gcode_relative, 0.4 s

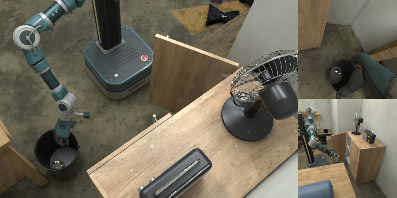R 386 -553 478, -11 14 -98, 54 -82 -18, 96, tips 15 -12 123, 21 106 124, 4 106 125, -13 107 122, -28 104 102. Camera 1000 -625 1973, -32 30 -90, 61 79 5

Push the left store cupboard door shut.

G91 G1 X14.7 Y66.1 Z65.3 A2.8 B1.7 C8.1 S96.0
